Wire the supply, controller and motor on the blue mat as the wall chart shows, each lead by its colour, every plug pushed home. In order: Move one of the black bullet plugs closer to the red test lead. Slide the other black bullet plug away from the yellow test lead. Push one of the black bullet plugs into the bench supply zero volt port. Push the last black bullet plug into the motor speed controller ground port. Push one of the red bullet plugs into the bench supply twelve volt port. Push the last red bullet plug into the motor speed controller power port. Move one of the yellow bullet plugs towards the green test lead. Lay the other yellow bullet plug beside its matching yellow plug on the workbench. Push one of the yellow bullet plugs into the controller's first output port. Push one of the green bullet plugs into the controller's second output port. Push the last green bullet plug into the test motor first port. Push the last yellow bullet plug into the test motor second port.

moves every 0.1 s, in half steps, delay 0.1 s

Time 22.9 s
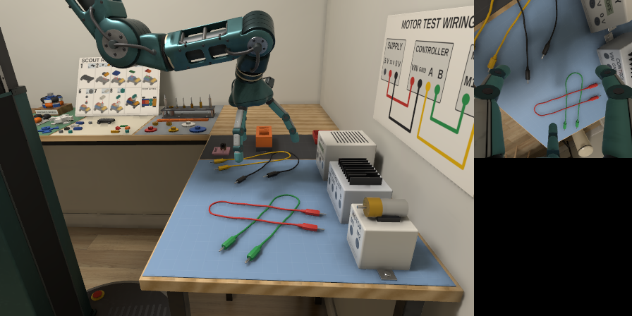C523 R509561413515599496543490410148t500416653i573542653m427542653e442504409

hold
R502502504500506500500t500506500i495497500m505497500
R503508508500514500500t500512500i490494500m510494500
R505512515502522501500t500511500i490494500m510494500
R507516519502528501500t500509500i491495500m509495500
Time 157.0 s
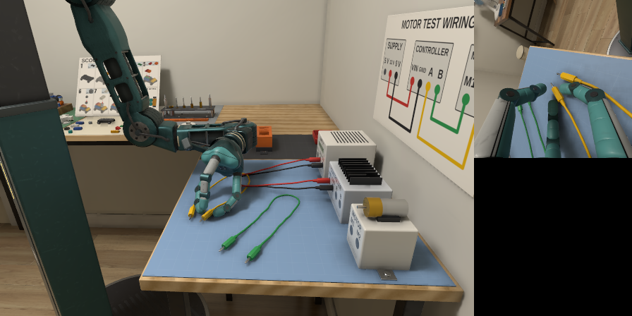C523 R480586383471562427522579557024t500480653i518510652m483510652e436557437

R500506500t500505500i496498500m504498500
R500506500t500505500i496498500m504498500
Rt500502499i497498498m502499499
R497506500t500504497i493496496m506497497
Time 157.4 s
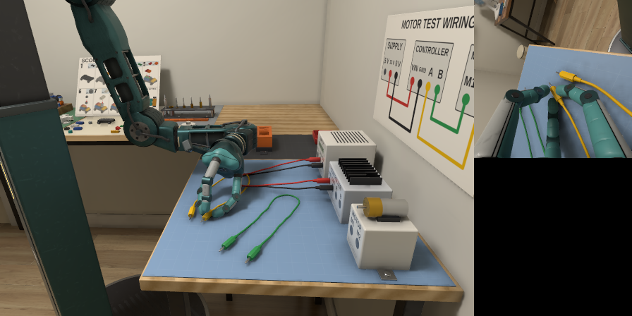C523 R481587383472561426523579557013t500486653i513507653m486508652e436556437

Rt500506496i489494494m509495495
R497506500i490494494
hold
Rt500501500
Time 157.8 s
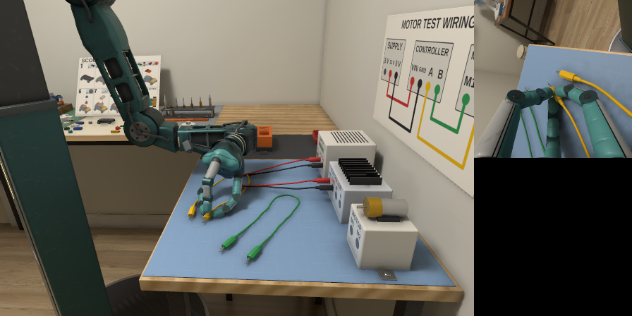C523 R481587383472561426523579557007t500492649i511506652m487507651e436556437

hold
hold
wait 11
R496492502t500501499i489494494m510494495
R497480500502498501500t500504497i486492491m513492492
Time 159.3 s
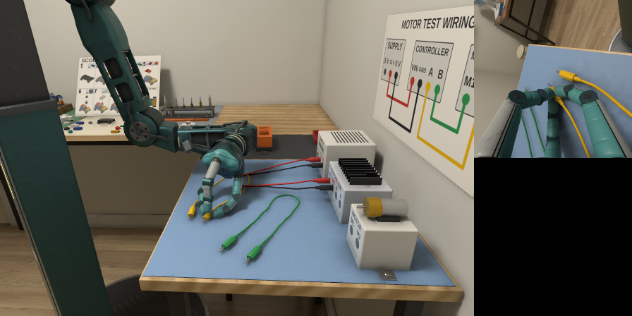C523 R481587383472561426523579557006t500493649i511506652m487507651e436556437

R508474497500486500500i485491491m514492492
R520474496501474498500
R529474494503462497500m514492492
R538478493503454497500t500501500
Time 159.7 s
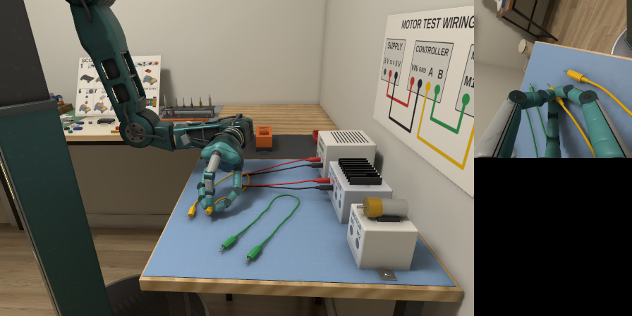C523 R484582382482563424515578561004t500495647i510506651m487508651e430558437

R543488493501448496500
R548496494502446494500
R549500492501444493500
R551502494500444494500
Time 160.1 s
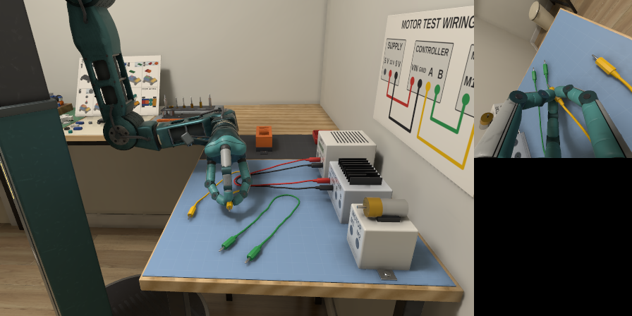C523 R493579381510564424496576564003t500496647i510506651m487508651e421559437

R549506495498444493500
R551506496497444492500
R551506499497444492500
R550504501497446492500
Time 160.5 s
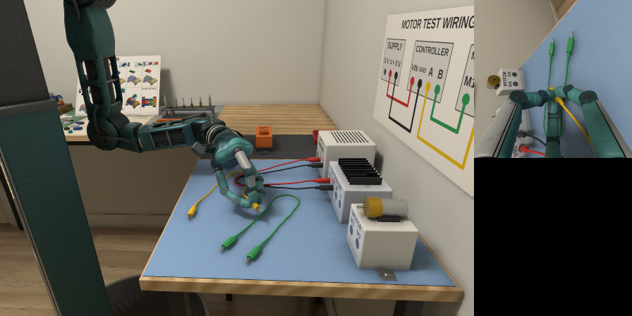C523 R505580380543562434474578557003t500496647i510506651m487508651e411559438

R550502504495446493500
R550504504495448496500
R550502504497448497500
R551500505498446499500
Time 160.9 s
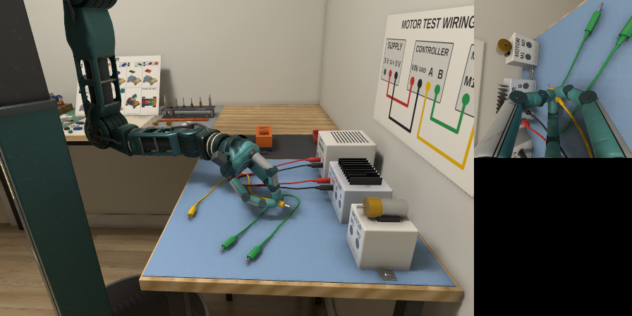C523 R517580381568558455457581540003t500496647i510506651m487508651e410558440

R551498505502446501500
R547500507505448504500
R543498508505454504500
R536496510505460504500
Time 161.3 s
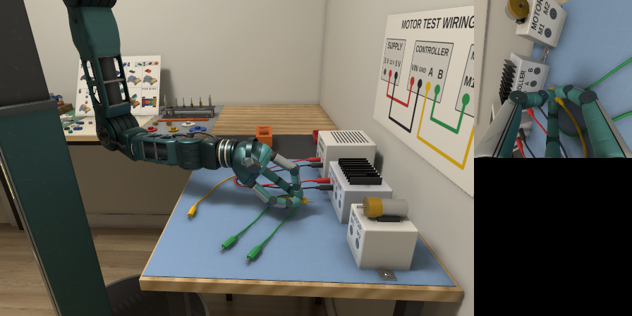C523 R530580384580559488444580519003t500496647i510506651m487508651e422558433

R526496509506470502500
R518496507506480502500
R509496505502490501500
R503498503500496500500
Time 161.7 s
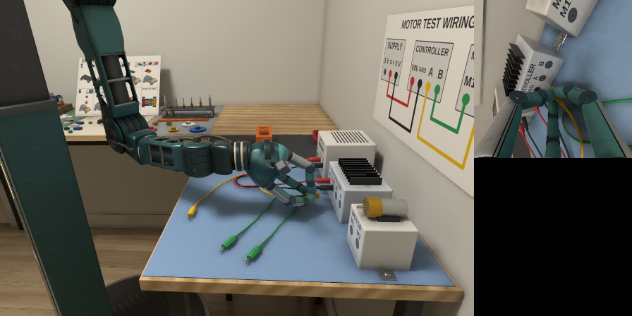C523 R535580386579561506439578511003t500496647i510506651m487508651e428557427

hold
R500500500
hold
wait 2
R510500501500506503500t500503498i483490489m517490490
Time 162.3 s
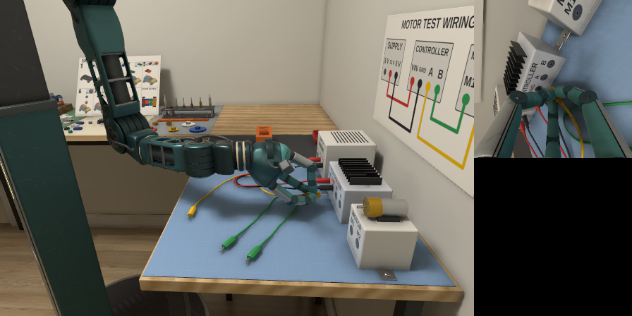C523 R535580386579561507439579510003t500496647i510506651m487508651e428557427

R518500500500510506500i483490488m518490489
R520500499t500503498
R515500497
R511500499500502500500
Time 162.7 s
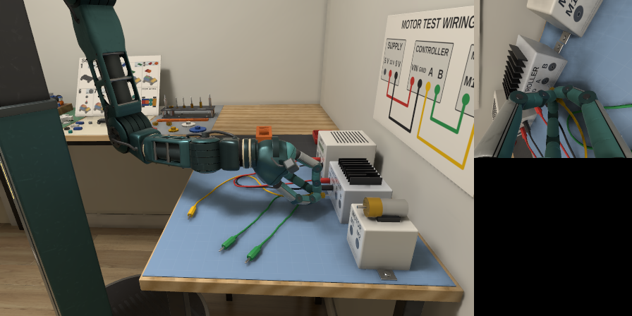C523 R538580386578563503438577513001t500497646i509505651m488507651e430557427

R511500499
R511500499
R510498501
R508500499
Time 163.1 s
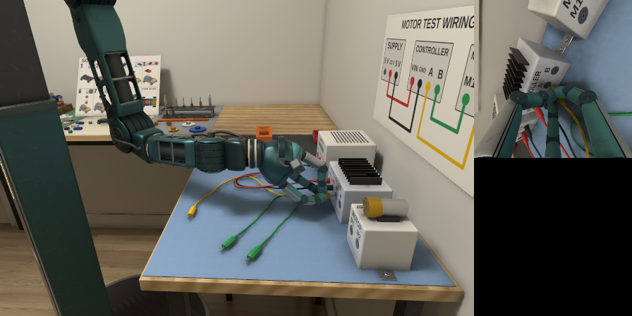C523 R541580386578563503438577513001t500498646i509505651m488507651e432557426

R508500499
R508500499
R508500499
Ri483490489
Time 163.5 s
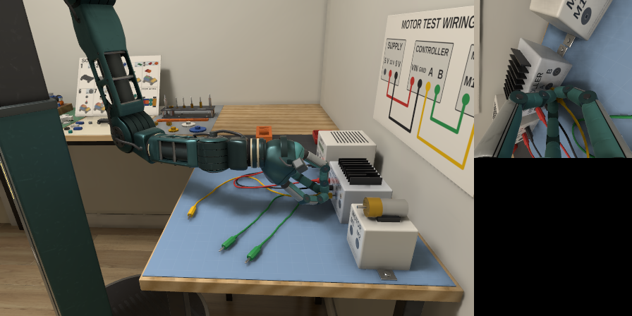C523 R542580386578563503438577513001t500498646i509505651m488507650e433556425

R506500500
hold
hold
R503500500
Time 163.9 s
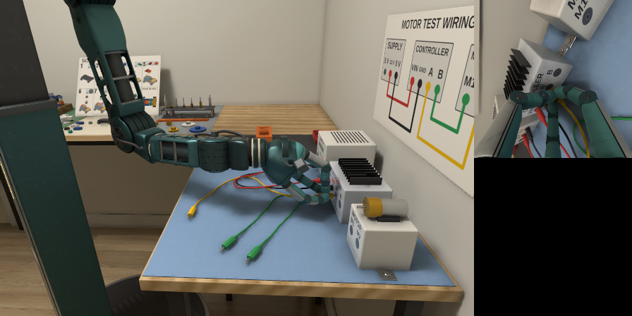C523 R542580386578563503437577513001t500498646i509505651m488507650e433556425

R500500500t500497502i489493493m511493494
R497502500t500490505i499499499m502499499
R497502500t500485506i506504501m496502501
R493504502t500486505i507504502m495503502
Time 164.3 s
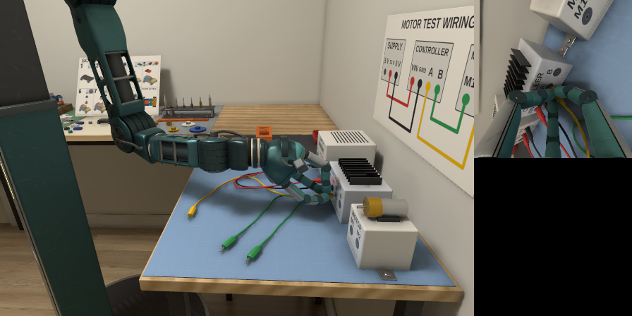C523 R542580386578563503438577513009t500489650i511506651m487507651e432556426

R487506502500500497500i508504502m495503502
R487506502t500497501i505503501
R487508502500502497500i501501500m496502501
R488506505500502497500
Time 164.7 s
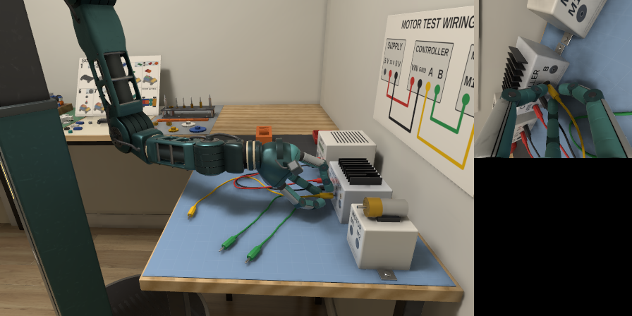C523 R539581386579561502439578514022t500481653i518510653m484509652e430557427

R488506505500502497500
Rm497502501
hold
hold
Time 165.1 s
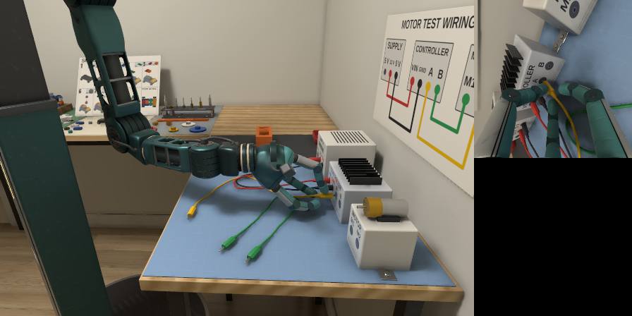C523 R538582387580560501440579514023t500481653i517510653m482510653e428557428

Rt500505500i495497500m504498500
hold
Rt500505500m505497500
Rt500500499i495497500m505497500
Rt500502499i498499499m503498499
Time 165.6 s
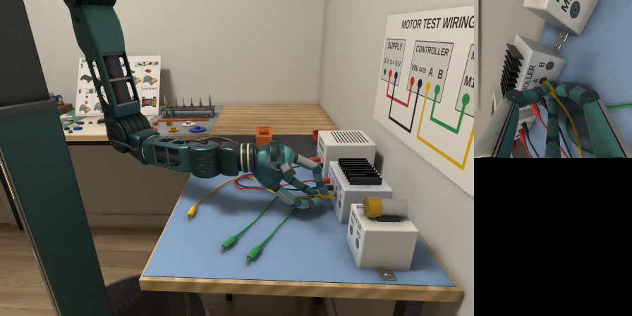C523 R538582387580560502440579514014t500485653i512507653m486508653e428557428

Rt500508497i492496496m507496496
hold
hold
Rt500507497i494496497m506497497
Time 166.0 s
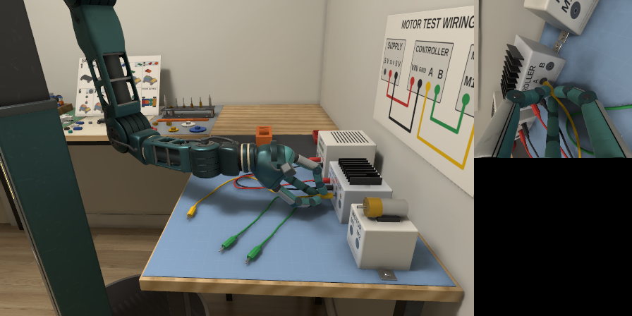C523 R538581387580560501440579514006t500487652i509505651m490506651e429557428

Rt500508496i492496495m507496496
Rt500509496i491495495m508495495
Rm509495495
Rt500510495i490494494m510494494
Rt500511495i489493493m511494494
Rt500512494i488493492m512493493
Ri487492492m513493492
Rt500513493i486492491m514492491
R498496499t500514493i485491490m515492491
R500494500t500515492i484491489m516491489
R503494500i483490489m517490489
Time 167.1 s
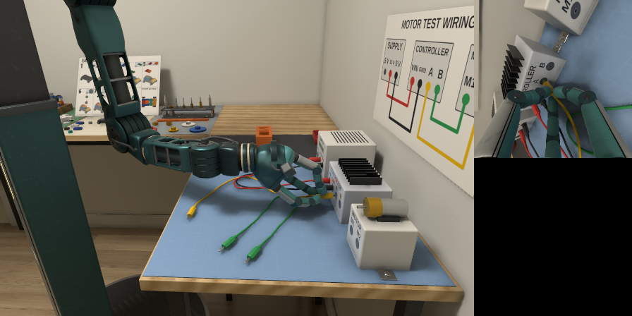C523 R538581386580560501440579514004t500489651i508505651m491505651e429557428

R506496500t500515492i482490488m518490488
R511496499t500514493m517490489
R514498499t500515492i481489487m519489487
R517498499t500515491i480488486m520489486
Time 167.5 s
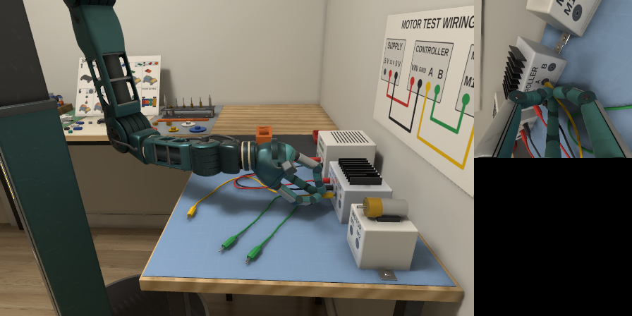C523 R538580386580560501440579514002t500492651i508505651m491505651e429557428

R520496499t500515491i479488485m521488485
R521496500t500511494i483490489m516491490
R518498500t500508496i483490489
R520498499t500508495i482490488m517490489
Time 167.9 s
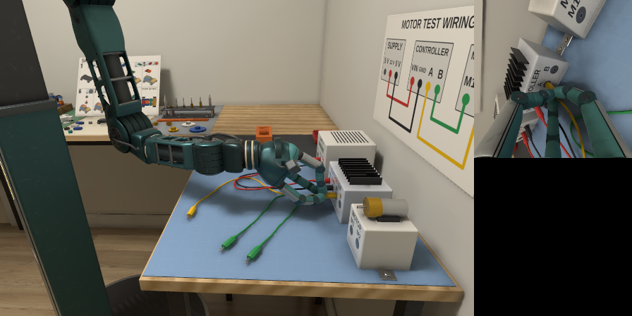C523 R540580386580561501440579514000t500496649i509505651m491505651e430557427

R521498500t500505498i486492492m512493493
Rt500501500i492495495m507496496
R518498500t500498501i495497497m504498498
R513500501
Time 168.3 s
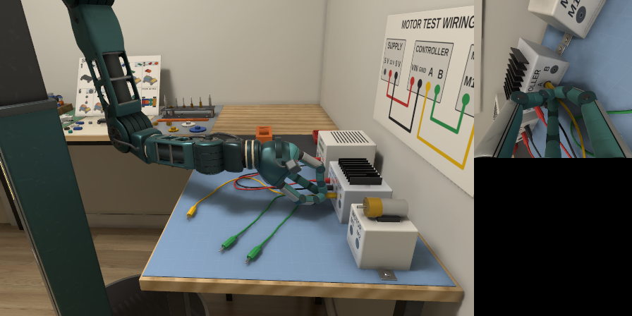C523 R540580386579561501440578514000t500495649i509505651m491505651e431557427

R508502499
R504504501
R502504501
hold
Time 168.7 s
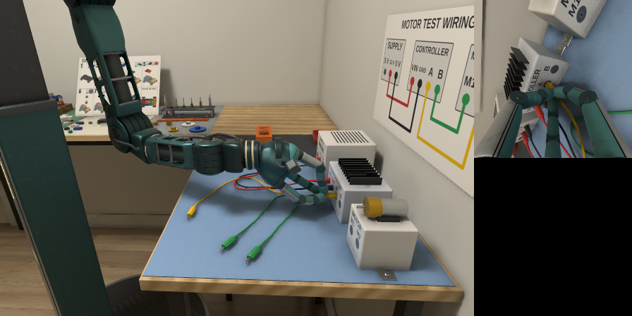C523 R540580386580560501440579514001t500493650i509505651m491505651e430557427

hold
R502502501t500499500i495497498m503498498
R499502502t500495502i499500500m499500500
Rt500491502i505503501m495503501
R496500502t500490502i506504501m494503501
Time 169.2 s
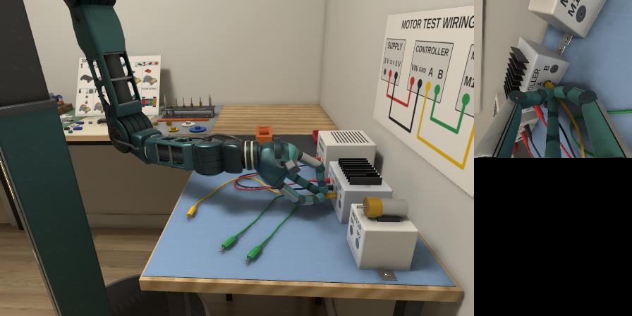C523 R539580386580560501440579514003t500492650i509505651m491505651e430557427

R487488502i507504501m494503501
R480474499500500497500m496503501
R476466485498506496500t500496501i504503501m495503501
R474464466497514495500t500496500
